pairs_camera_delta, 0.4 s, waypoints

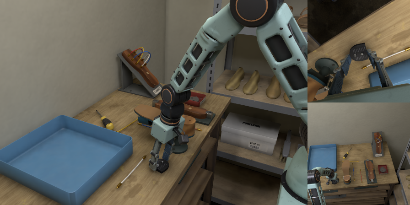R 22 201 998, -15 81 56, -67 34 -66, 56. Base. Camera 657, 0 -89 -45

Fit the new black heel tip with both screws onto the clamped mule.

position x=+22 y=-128 z=-38 rotation rx=-1.2 ry=+24.7 rz=+11.1 grip=-4
